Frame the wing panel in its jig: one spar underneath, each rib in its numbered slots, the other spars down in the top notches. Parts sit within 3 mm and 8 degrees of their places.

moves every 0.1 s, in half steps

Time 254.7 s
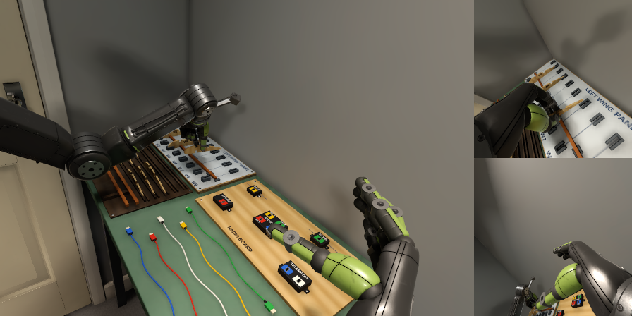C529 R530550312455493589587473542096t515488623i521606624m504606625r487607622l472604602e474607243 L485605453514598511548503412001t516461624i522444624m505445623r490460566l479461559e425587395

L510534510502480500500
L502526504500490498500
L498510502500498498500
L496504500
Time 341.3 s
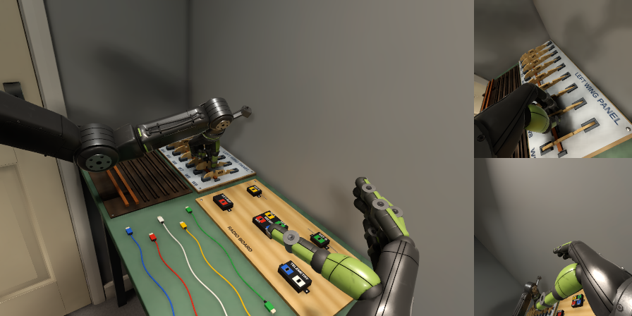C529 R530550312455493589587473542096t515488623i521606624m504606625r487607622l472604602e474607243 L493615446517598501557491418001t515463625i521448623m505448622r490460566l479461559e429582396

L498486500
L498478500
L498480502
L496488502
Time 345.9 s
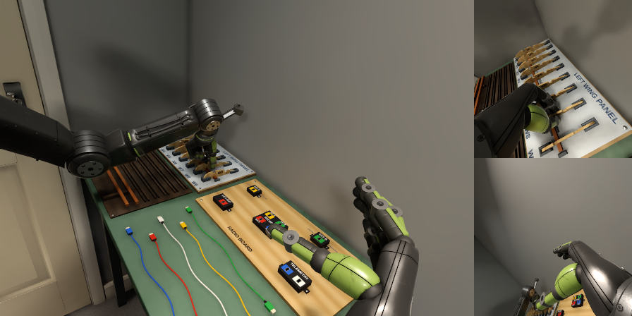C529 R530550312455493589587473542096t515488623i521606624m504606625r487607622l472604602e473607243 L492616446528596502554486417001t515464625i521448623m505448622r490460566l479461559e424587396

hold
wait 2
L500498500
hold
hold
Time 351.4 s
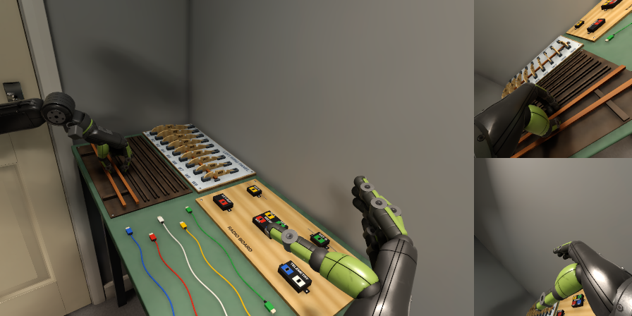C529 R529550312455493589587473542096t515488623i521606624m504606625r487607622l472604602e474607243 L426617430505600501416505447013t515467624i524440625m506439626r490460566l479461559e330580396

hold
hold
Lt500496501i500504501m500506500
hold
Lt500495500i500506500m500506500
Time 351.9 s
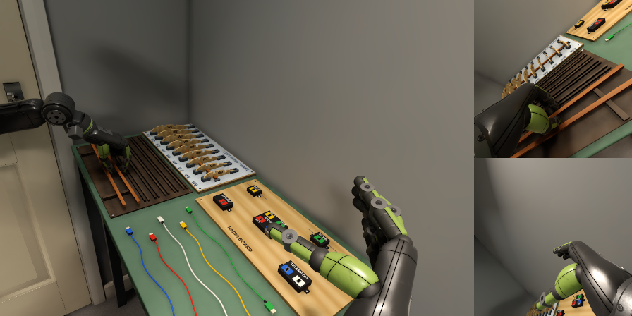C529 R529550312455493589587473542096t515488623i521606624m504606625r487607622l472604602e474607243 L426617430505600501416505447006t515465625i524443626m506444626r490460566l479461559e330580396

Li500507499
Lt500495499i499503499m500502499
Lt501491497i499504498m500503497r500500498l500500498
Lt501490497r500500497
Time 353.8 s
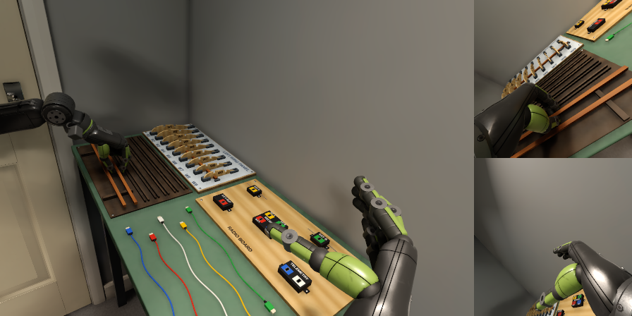C529 R529550312455493589587473542096t515488623i521606624m504606625r487607622l472604602e474607243 L426617430505600501416505446004t515464625i524445626m506445626r490460560l479461555e330580396

L502472500
L512454508
L526444518
L550456534
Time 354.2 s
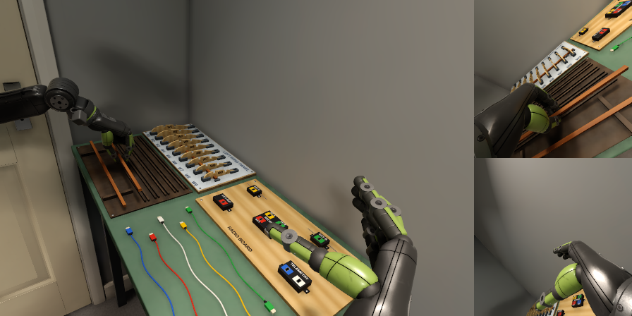C529 R529550312455493589587473542096t515488623i521606624m504606625r487607622l472604602e474607243 L430607433505600502416505447004t515464625i524445626m506445626r490460560l479461555e333577402

L570472551500498500500e565480568
L582484563e590510555
L589492567502498500500e608534537
L595498567e616534529
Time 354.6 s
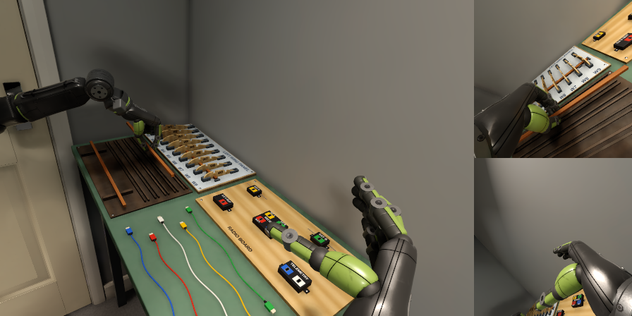C529 R529550313455493589587473542096t515488623i521606624m504606625r487607622l472604602e474607243 L448604447504600501416504445004t515464625i524445626m506445626r490460560l479461555e352578414

L595498567504500500500
L595498567504498500500
L595498567504498500500
L588502561
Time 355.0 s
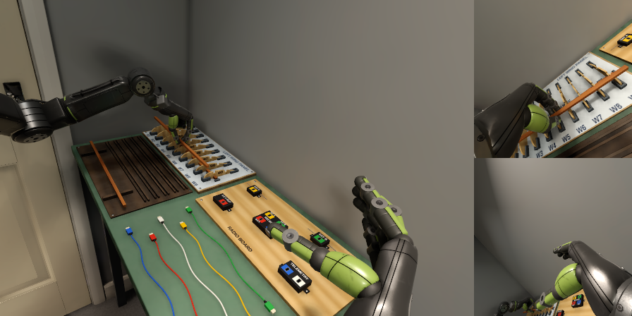C529 R530550313455493589587473542096t515488623i521606624m504606625r487607622l472604602e474607243 L470604463503600503417504445004t515464625i524445626m506445626r490460560l479461555e378580419

L582508557
L562516542504500500500
L540526526
L520524514
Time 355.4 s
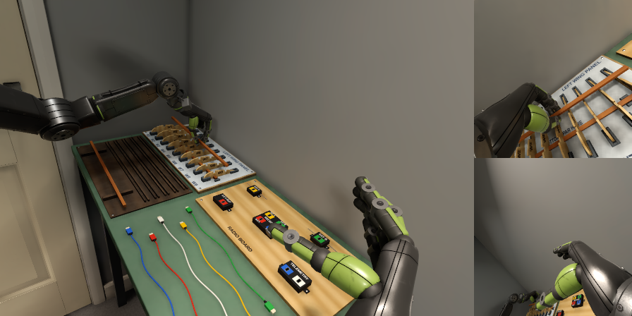C529 R530550312455493589587473542096t515488623i521606624m504606625r487607622l472604602e474607243 L482609471502600504417504445004t515464625i524445626m506445626r490460560l479461555e395577419

L506514504
L500504498
L498502498
L500500498
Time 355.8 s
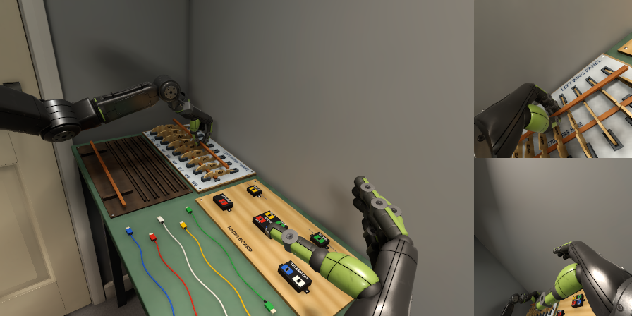C529 R529550312455493589587473542096t515488623i521606624m504606625r487607622l472604602e473607243 L482610472503600505417505445004t515464625i524445626m506445626r490460560l479461555e396578419

L500500498500498500500
hold
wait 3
L496496500
hold
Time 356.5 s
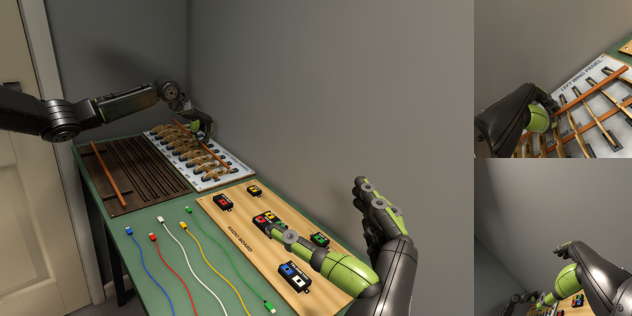C529 R530550312455493589587473542096t515488623i521606624m504606625r487607622l472604602e474607243 L482610472503600505417505444004t515464625i524445626m506445626r490460560l479461555e396578419

hold
hold
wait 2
L498502498496500504500
L500506498492500508500
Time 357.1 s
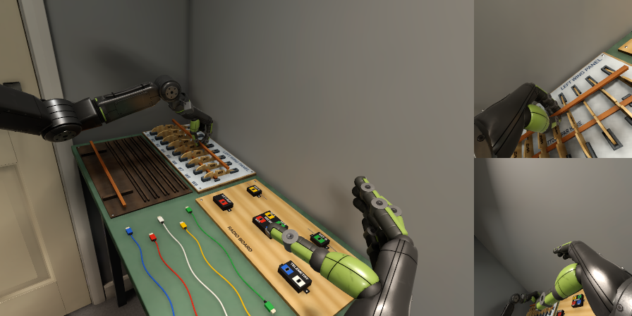C529 R529550312455493589587473542096t515488623i521606624m504606625r487607622l472604602e474607243 L482611472501600502417502444004t515464625i524445626m506445626r490460560l479461555e397577419

L500504498
L498502498498500502500
L496502498
L498502498
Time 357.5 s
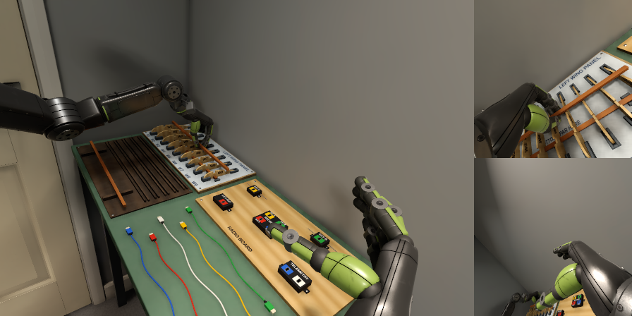C529 R530550312455493589587473542096t515488623i521606624m504606625r487607622l472604602e474607243 L482612472499600500417499444004t515464625i524445626m506445626r490460560l479461555e399577419

L500502498
L500502500
L500502500
L498502498
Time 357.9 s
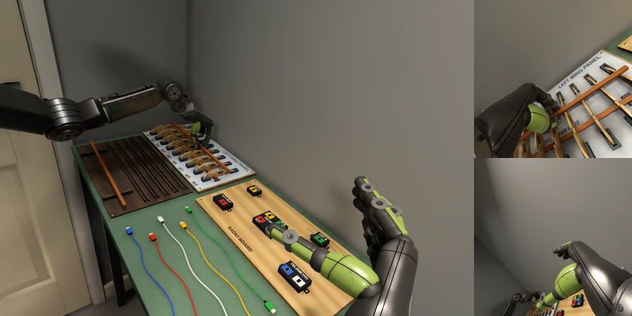C529 R530550312455493589587473542096t515488623i521606624m504606625r487607622l472604602e474607243 L482613472499600500417499444004t515464625i524445626m506445626r490460560l479461555e399577419

L498502498
L498502500
L498504498
L498504498
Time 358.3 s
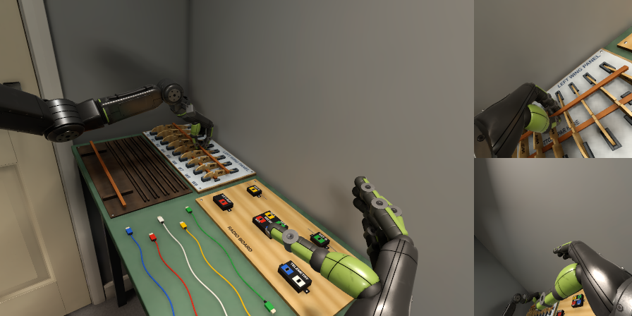C529 R530550312455493589587473542096t515488623i521606624m504606625r487607622l472604602e474607243 L482614472499600500417499444004t515464625i524445626m506445626r490460560l479461555e399577418

L498502498
L498502498
hold
hold
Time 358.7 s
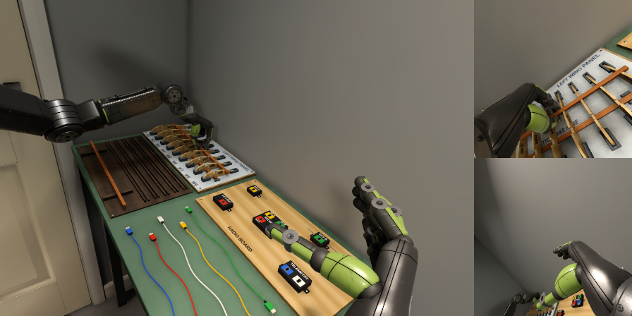C529 R530550312455493589587473542096t515488623i521606624m504606625r487607622l472604602e474607243 L482615472499600501417499444004t515464625i524445626m506445626r490460560l479461555e399578418

hold
Lt500496499i500502499m500502499
Lt500501500i500501500m500501500l500500501
Lt500502500i500498500m500498500l500500501
Lt500504500i500496500m500496500l501500500
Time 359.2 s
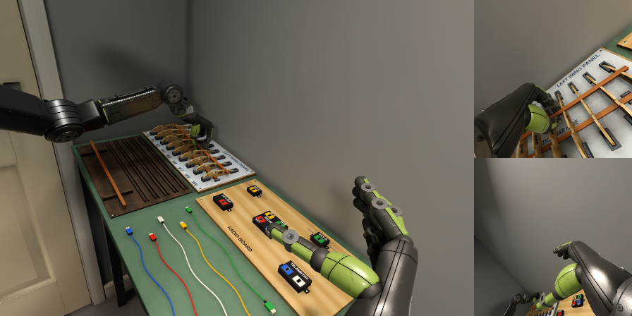C529 R530550312455493589587473542096t515488623i521606624m504606625r487607622l472604602e474607243 L482615472499600500417499444006t515466625i524444626m506445626r490460560l479461556e399578418

Lt500504499i500493499m500493499r500500502l500500501
Lt500502500i500495500m500495500r500499503l500500502
Lt500499500i500498500m500498500r500499503
Lr500499503l500500502
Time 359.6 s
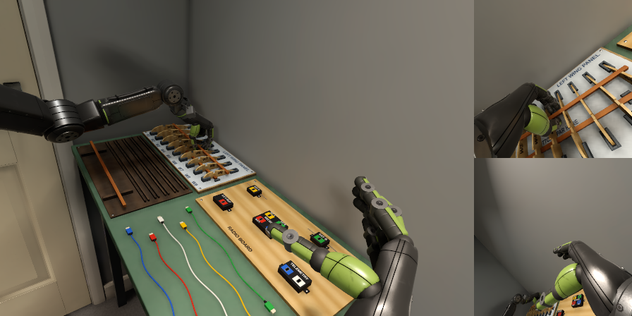C529 R530550312455493589587473542096t515488623i521606624m504606625r487607622l472604602e474607243 L482615472499600500417499444015t515469625i524438626m506439626r490459563l479461558e399578418

Lr500500502
L498494500r500500502
L498490500l501500501
L498480498r500500501
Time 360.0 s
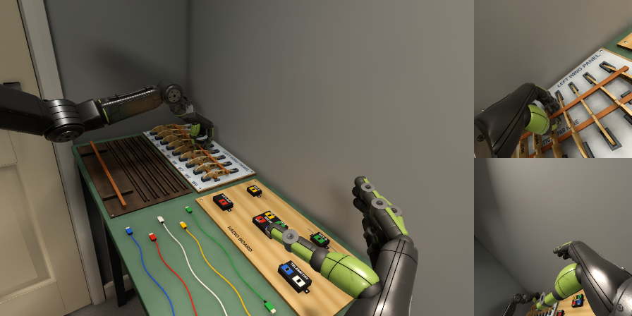C529 R530550312455493589587473542096t515488623i521606624m504606625r487607622l472604602e474607243 L482614472499600500417499444013t515468625i524439626m506439626r490459565l479461559e399577418

L494468494
L484454488
L462454474
L436468456500502498500
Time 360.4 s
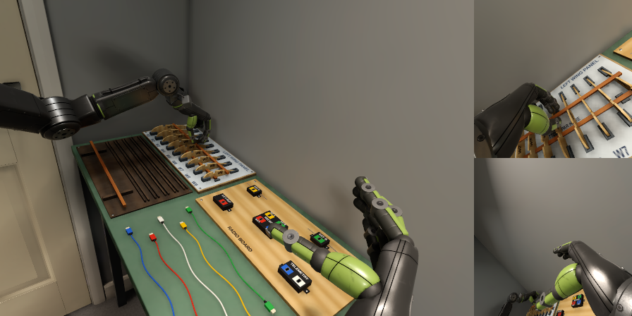C529 R530550312455493589587473542096t515488623i521606624m504606625r487607622l472604602e473607243 L478606469499600501417499444013t515468625i524439626m506439626r490459566l479461560e394577420

L418482443
L410492437498502498500
L408498435498502498500
L408500435500500496500
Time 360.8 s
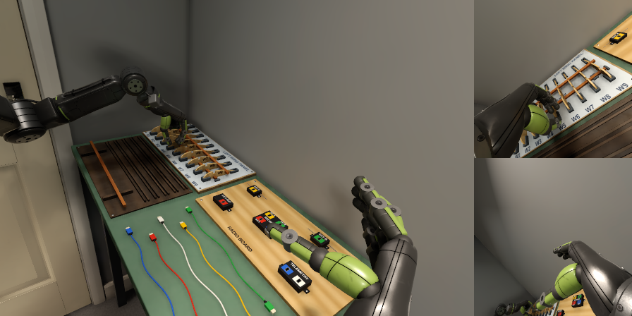C529 R529550312455493589587473542096t515488623i521606624m504606625r487607622l472604602e474607243 L459604456501600501416501445013t515468625i524439626m506439626r490459566l479461560e371581418

L410500435
L410500435498502498500
L411500433
L413498433498502498500e406492449
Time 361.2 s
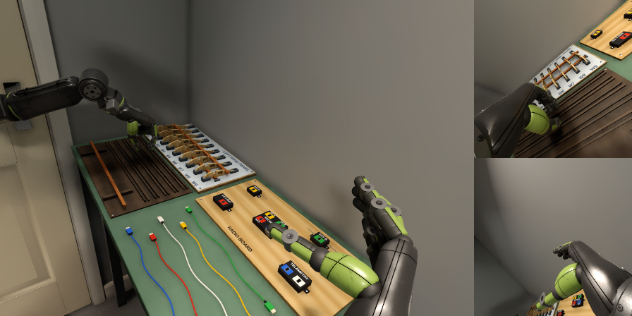C529 R529550313455493589587473542096t515488623i521606624m504606625r487607622l472604602e474607243 L440604442503600501416503446013t515468625i524439626m506439626r490459566l479461560e346576412

L416502437e421514431
L422510445500502498500e429516423
L436516456
L454526468
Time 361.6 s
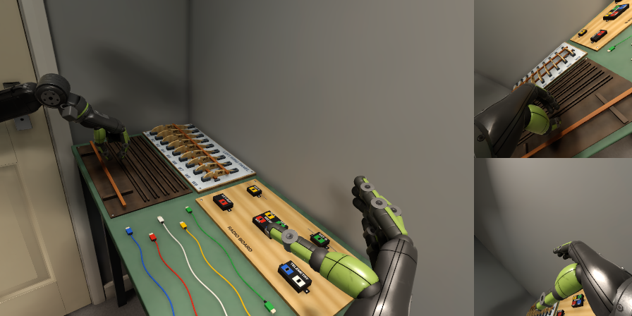C529 R529550312455493589587473542096t515488623i521606624m504606625r487607622l472604602e474607243 L423606429505600501416505447013t515468625i524439626m506439626r490459566l479461560e330580396

L474528482
L490518494
L498508498
hold
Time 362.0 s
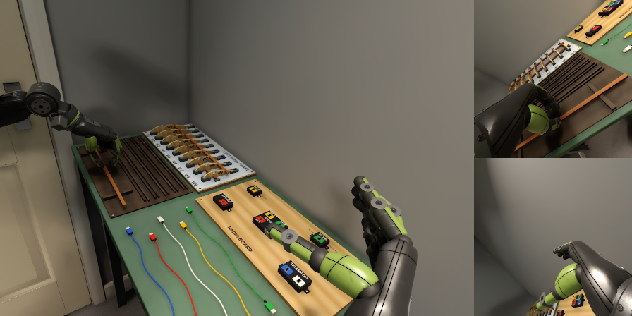C529 R529550312455493589587473542096t515488623i521606624m504606625r487607622l472604602e474607243 L420610427505600501416505447013t515468625i524439626m506439626r490459566l479461560e327581390

hold
L500500500
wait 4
L502498500
hold
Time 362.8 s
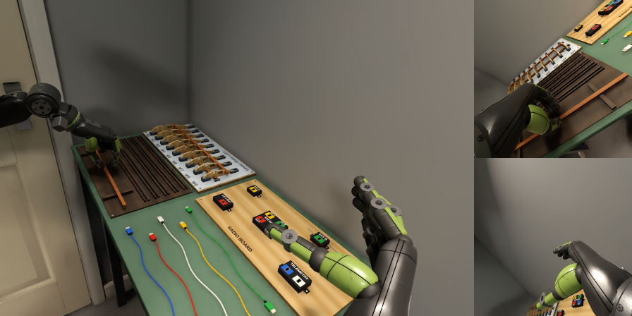C529 R529550312455493589587473542096t515488623i521606624m504606625r487607622l472604602e474607243 L420611427505600501416505447013t515468625i524439626m506439626r490459566l479461560e327581391

hold
hold
L498504496
L496512496500502500500
L498518496
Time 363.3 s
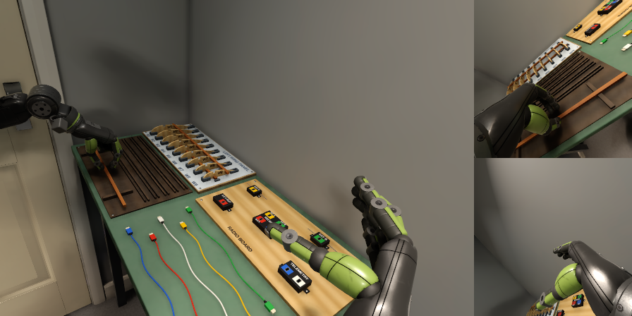C529 R529550312455493589587473542096t515488623i521606624m504606625r487607622l472604602e474607243 L420612427505600501415505447013t515468625i524439626m506439626r490459566l479461560e327582390

L500520498
L500516500
L500510500
L500506500
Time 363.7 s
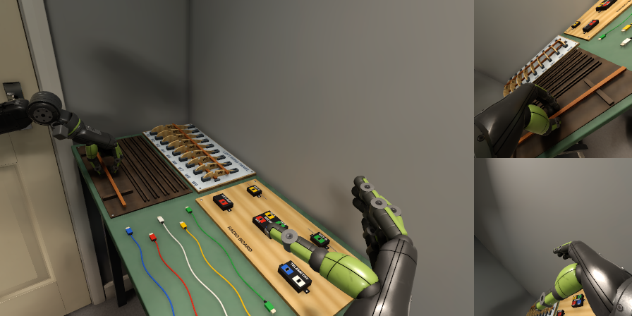C529 R529550312455493589587473542096t515488623i521606624m504606625r487607622l472604602e474607243 L420616427505600501415505447013t515468625i524439626m506439626r490459566l479461560e327583388

L500504500
hold
hold
hold
Lt500493500i500506500m500506500
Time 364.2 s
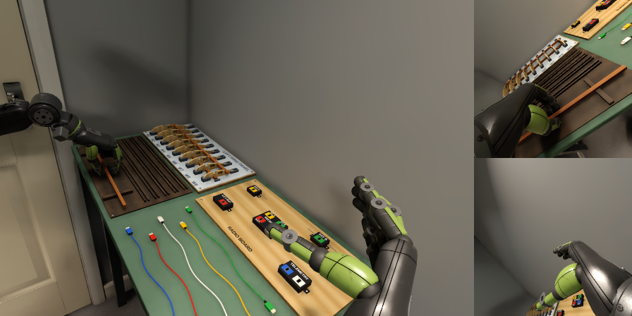C529 R529550312455493589587473542096t515488623i521606624m504606625r487607622l472604602e474607243 L420617427505600501415505447013t515468625i524439626m506439626r490459566l479461560e327583388

L500500498
Lt500493499i499507499m500506499
Lt500497499i499503499m500502499
Lt501492497i499504498m500503498l500500499
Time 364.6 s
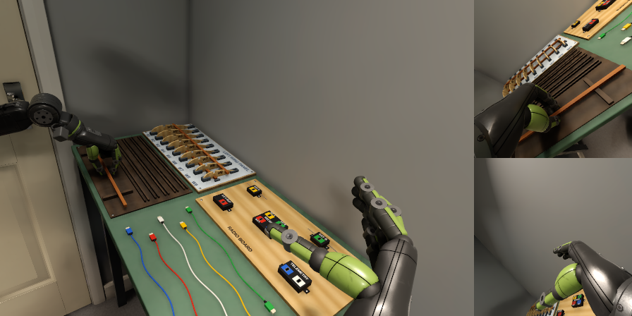C529 R529550312455493589587473542096t515488623i521606624m504606625r487607622l472604602e474607243 L420617427505600501415505447005t515464625i524443626m506444626r490459566l479461560e327583388

Lt501490496i499505498m500504498r500500497l500500497
Lt501490497
Lr500500497l501500497
Lr500500497l501499497
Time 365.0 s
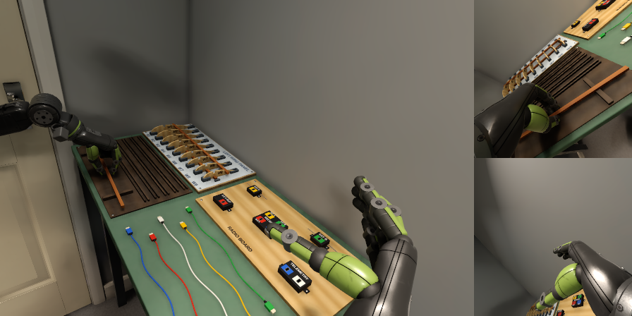C529 R529550312455493589587473542096t515488623i521606624m504606625r487607622l472604602e474607243 L420617427505600501415505447004t515463625i524444626m507444625r490459562l479461556e327583388

hold
Lr500500497l500499498
Lt501492498i499504499m499503499l501500501
Ll501500501
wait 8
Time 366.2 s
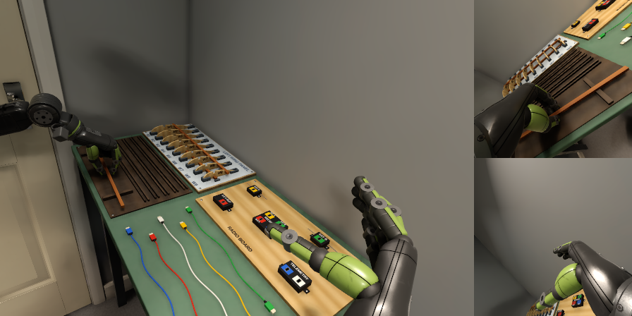C529 R529550312455493589587473542096t515488623i521606624m504606625r487607622l472604602e474607243 L420617427505600501415505447004t514463625i524444626m506444626r490459559l479460555e327583388

L500488500
L502476502
L510458506
L522446514
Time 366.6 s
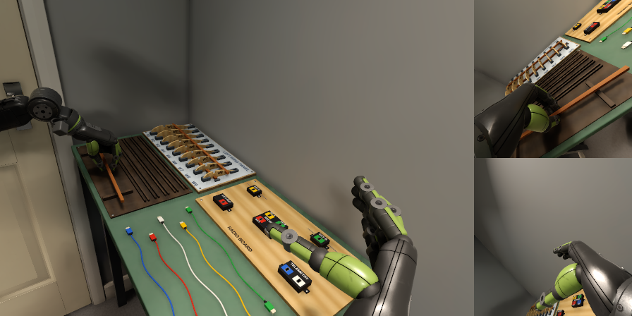C529 R529550312455493589587473542096t515488623i521606624m504606625r487607622l472604602e474607243 L421612427505600501415505447004t514463625i524444626m506443626r490459559l479460555e327582391

L546454532
L572468551500498500500
L584482561
L588492565502496500500e594504563
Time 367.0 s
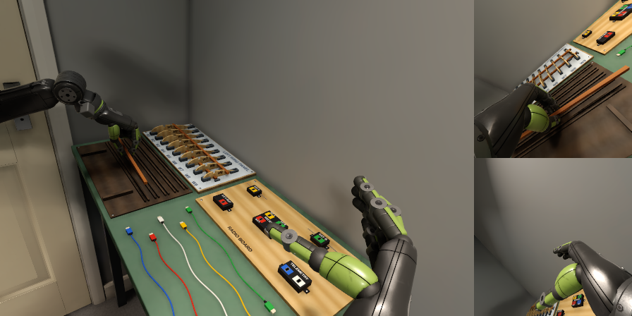C529 R529550312455493589587473542096t515488623i521606624m504606625r487607622l472604602e474607243 L434605437504600501415504447004t514463625i524444626m506443626r490459559l479460555e340577408

L590498565502496500500e604524545
L592498565502498500500
L592498563502498500500
L592498561
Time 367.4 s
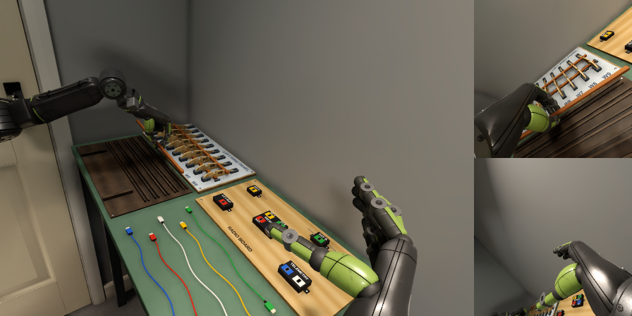C529 R529550313455493589587473542096t515488623i521606624m504606625r487607622l472604602e474607243 L454604452503600502417504444004t514463625i524444626m506443626r490459559l479460555e363581416

L584502555504498498500
L576506549
L558512536502498500500
L540516524
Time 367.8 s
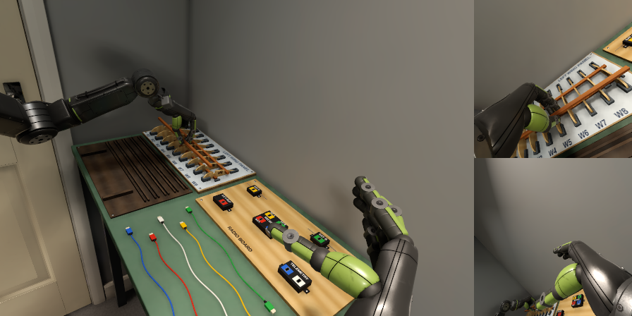C529 R530550313455493589587473542096t515488623i521606624m504606625r487607622l472604602e474607243 L470606464503600503418504443004t514463625i524444626m506443626r490459559l479460555e383581419

L520514512
L506508502
L500504498
hold
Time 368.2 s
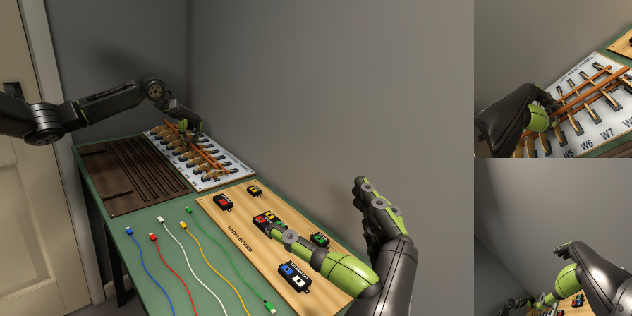C529 R529550312455493589587473542096t515488623i521606624m504606625r487607622l472604602e474607243 L473608465503600503418504443004t514463625i524444626m506443626r490459559l479460555e386581418

hold
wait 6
L496498498
hold
hold
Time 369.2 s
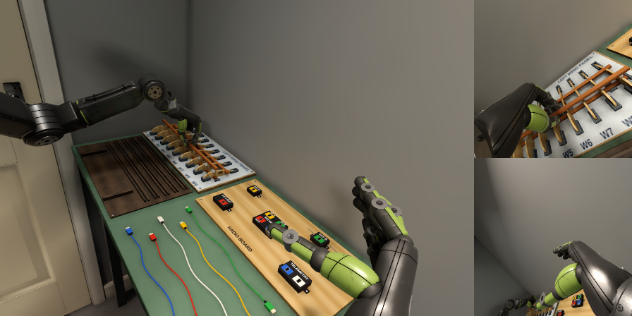C529 R530550312455493589587473542096t515488623i521606624m504606625r487607622l472604602e474607243 L473608465503600503418504443004t514463625i524444626m506443626r490459559l479460555e385581418

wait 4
L500500498500498502500
L500504500500498504500
L500504500
L498502500498500502500
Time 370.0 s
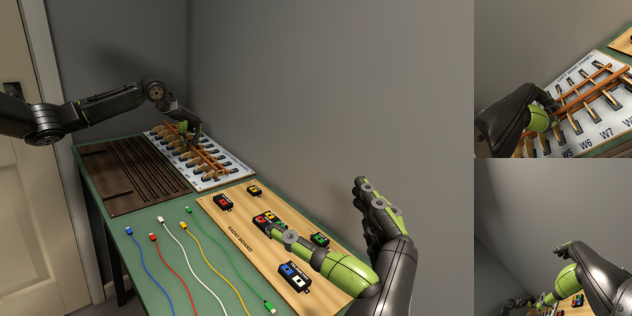C529 R530550312455493589587473542096t515488623i521606624m504606625r487607622l472604602e474607243 L473609465501600503418503442004t514463625i524444626m506443626r490459559l479460555e386581418

L498502498
L498502498
L500502498
L500502500
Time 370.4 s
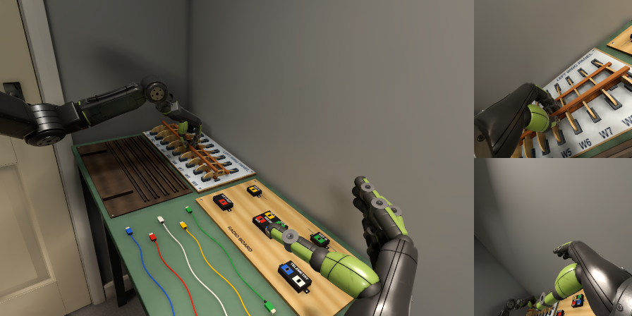C529 R530550312455493589587473542096t515488623i521606624m504606625r487607622l472604602e474607243 L473610465501600502418502442004t514463625i524444626m506443626r490459559l479460555e387581418

L498502498
L496502498
L498502498
L500502500
